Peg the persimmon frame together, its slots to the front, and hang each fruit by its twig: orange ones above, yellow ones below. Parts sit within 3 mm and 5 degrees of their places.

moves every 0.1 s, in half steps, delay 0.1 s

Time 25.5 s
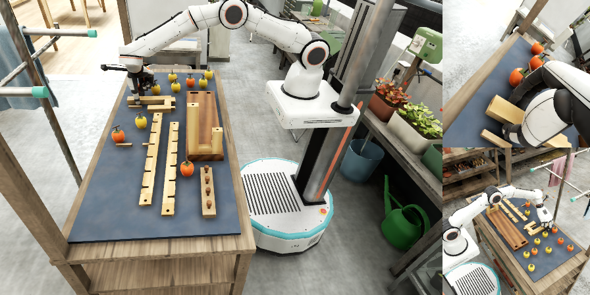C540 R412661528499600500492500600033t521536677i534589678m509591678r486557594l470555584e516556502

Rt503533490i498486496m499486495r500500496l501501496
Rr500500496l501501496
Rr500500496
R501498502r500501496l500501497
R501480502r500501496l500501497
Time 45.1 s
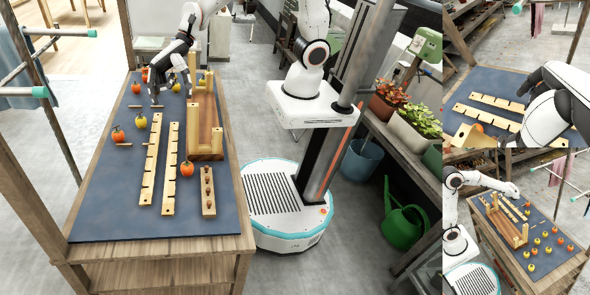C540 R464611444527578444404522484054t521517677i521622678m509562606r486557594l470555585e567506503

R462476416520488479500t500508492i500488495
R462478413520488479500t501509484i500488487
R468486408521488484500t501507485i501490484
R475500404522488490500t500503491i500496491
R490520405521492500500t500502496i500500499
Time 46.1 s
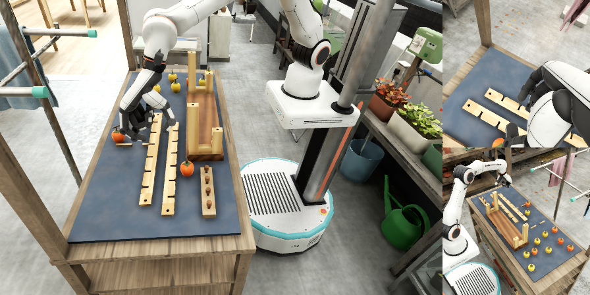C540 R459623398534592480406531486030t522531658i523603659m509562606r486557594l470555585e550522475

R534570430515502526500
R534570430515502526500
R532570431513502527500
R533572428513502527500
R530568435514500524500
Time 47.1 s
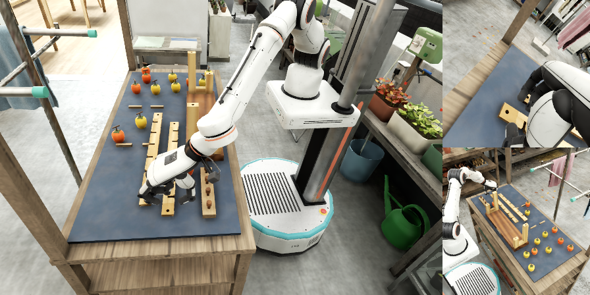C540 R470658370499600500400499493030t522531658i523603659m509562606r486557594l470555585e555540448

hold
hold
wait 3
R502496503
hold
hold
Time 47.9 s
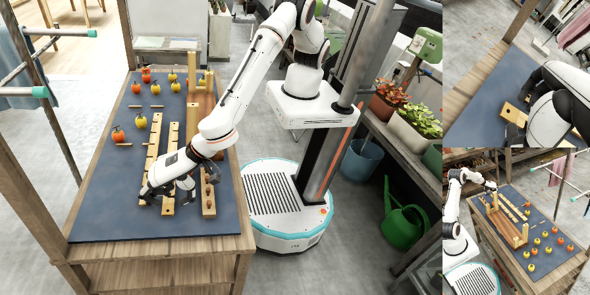C540 R470658370499600500400499493030t522531658i523603659m509562606r486557594l470555585e555540448

hold
R496510500i500499500
R492524498497500499500t500503500i501495499m500500498r500500498l500500499
R495532498t500501500i500498500m500500499r500499500l501500500
R497528499t501504499i501496498m500500498r500500498l500500498
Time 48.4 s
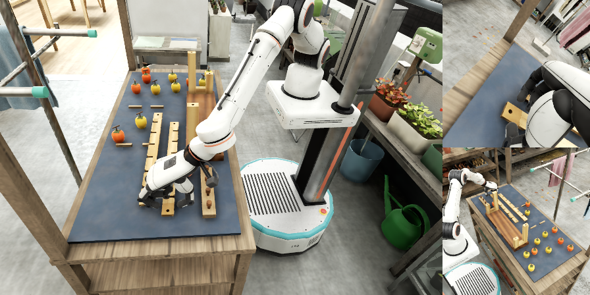C540 R468663369500600499400500493027t522532658i523600658m509562604r486557593l470555584e553543447

R500520500t501506498i501494497m500500495r500500496l501500496
R501516502t501499497i500502498m500500501r500500501l500500501
hold
R504500502r500500503l500500503
hold
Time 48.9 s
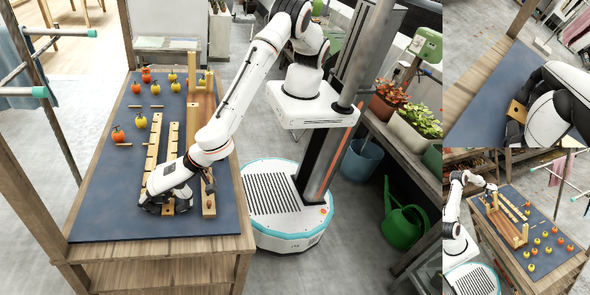C540 R468667369499600499400499493027t523532655i523600656m509562605r486557594l470555585e552545446

hold
Rt500506500i500498501
Rt501508500i501496501
hold
Ri501495500
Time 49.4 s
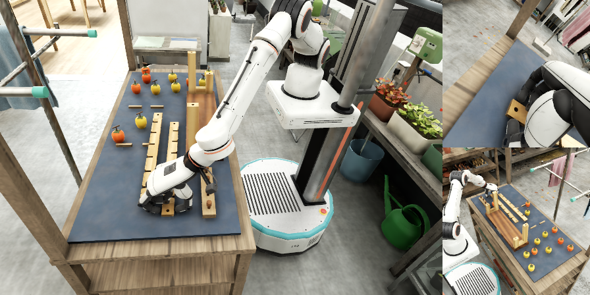C540 R468667369499600499400499493020t524539655i524599656m509562605r486557594l470555585e552545446

Ri500495500
Rt500501500i500495500
Rt500501500i500495500
Rt500498500i500499500
Rt500504498i501494498m500500498r500501498l500500498
Rt501511495i502488495m500500495r500500496l501500496
Rt501516494i503484493r500500496l501501496
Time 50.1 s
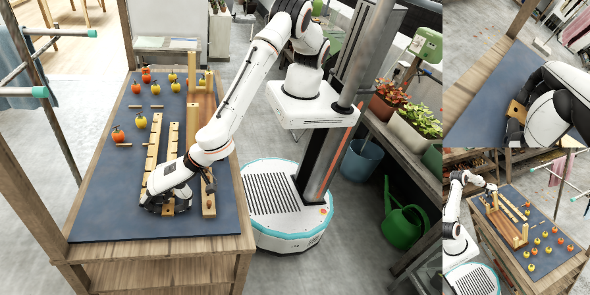C540 R468667369499600499400499493016t524540654i524593656m509562604r486557592l470555584e552545446

R501498502m500500495r500500496l501501496
Rt502517495i503484494m500500496r500500496l501501496
Rt502517494m500500496r500500496
R501498502m500500496r500501496l500501497
R502492496m500500496r499501496l500501497
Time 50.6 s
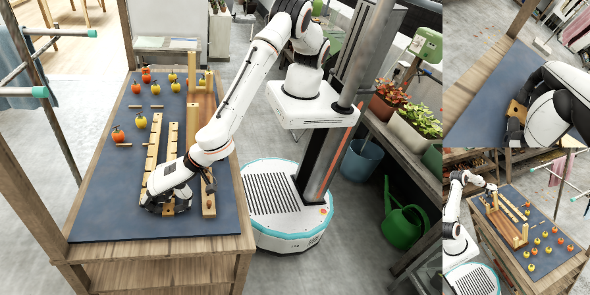C540 R468667369499600499400499493014t524541654i525592656m509562596r486557586l470557577e552545446

R506488485m500500496r499501496l500501497
R509488467500498500500m500500496r499501497l500501497
R513492454
R516496443500498500500m500502498r500502498l500501498
R517498437
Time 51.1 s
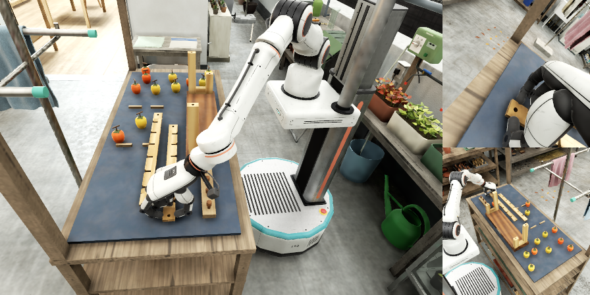C540 R470665361500600499400500492014t525541654i525592656m509562591r486558581l469558573e554550442

R516498438499496503500
R516496438m500501499r499502499
R516496443
R514498448498498501500
R511504466
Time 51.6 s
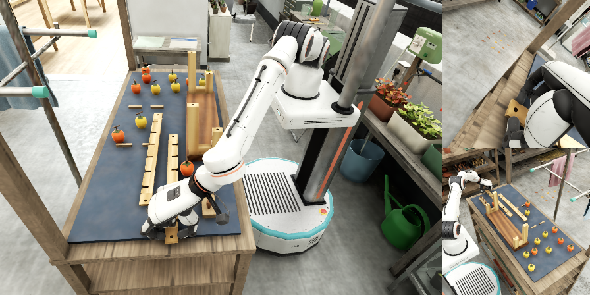C540 R475665344499600499401499490016t525541654i525592656m509564589r485561580l469559572e556563435

R506508483
R503506494
hold
hold
hold
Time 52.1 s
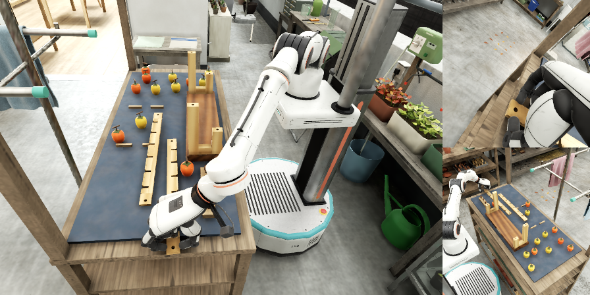C540 R476667340499600499401499489016t524541654i525592656m509564589r485561580l469559572e556566433

R502500503500500500500t501509497i501491497
Rt501500500i500499500
Rt500499500i500501500
Rt500498500i500502500
Rt500498500i500502500
Rt500497500i500502500
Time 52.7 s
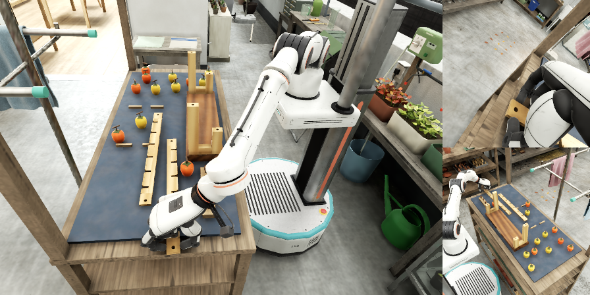C540 R476667340499600499401499489019t524539654i525595657m509564589r485561580l469559572e556566433

Rt498491503i499509502m500498506r500497504l501498504
Rt498492503i498508502m500497510r501496505l500498505
Rt499495502m500497511r500499507l501498508
Ri499501501m500500509r500499504l501499506
Rm500501506r500500503l501500504
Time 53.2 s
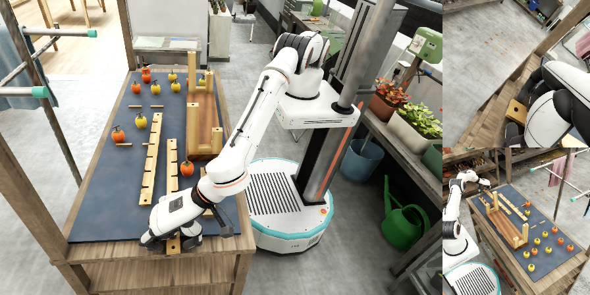C540 R476667340499600499401499489030t523530657i523603659m509561601r486558587l469556580e556566433

Rm500501504r500500503l500500502
R501486502r500500503l500500503
R500470504r500500503
R499460519r500500503l501500502
R498464540r500500503l501499501
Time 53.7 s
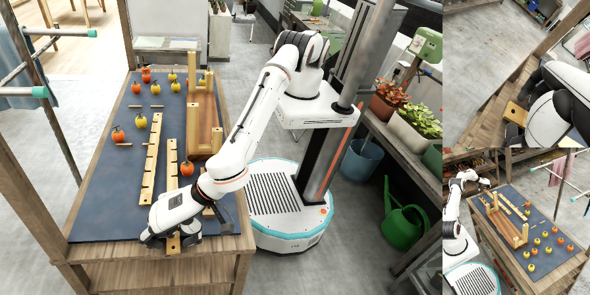C540 R475662341499600499401499489030t523531657i523603659m509562605r486558591l469556584e556561435

R496474562
R493480582r500499502
R491482594502498499500
R490484600m500500501
R490484600
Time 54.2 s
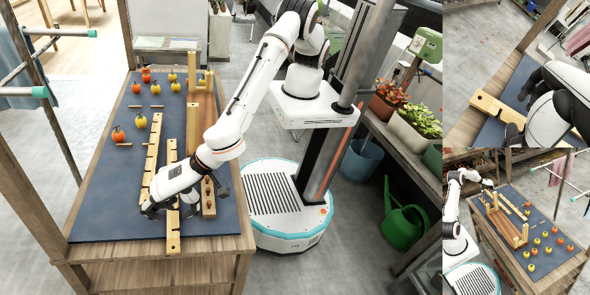C540 R473657363499600499401499488030t523531657i523603659m509562605r486557594l470555584e556541446

R490484600
R492484599
R492484596
R493488585
R494498570502498499500
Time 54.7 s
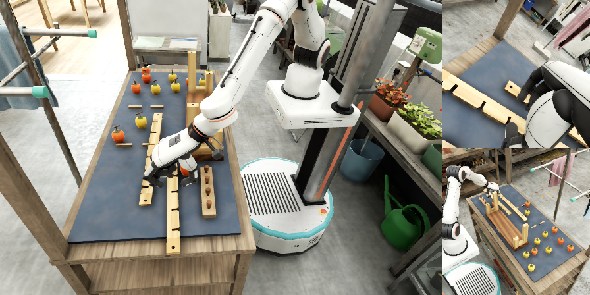C540 R470654389499600499401498488030t523531657i523603659m509562606r486557594l470555584e556527460

R497510548
R499520526
R500520512500502500500
R501510506
hold
